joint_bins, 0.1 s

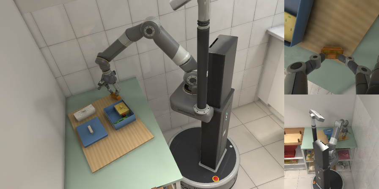R joints -20 30 5 94 -21 65 10, 587 229 72, 0 0 -100, 100 -3 0, 33, tips 0 -29 176, 30 125 157, 0 27 178, -30 125 157. Torso joints 660. Base. Camera -412 986 1019, 53 -56 -64, -80 -58 -16

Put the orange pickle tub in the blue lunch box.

128 129 128 128 128 127 128 56 128 128 128 128 128 128 128 128 128 128 128 128 128 128 128 128
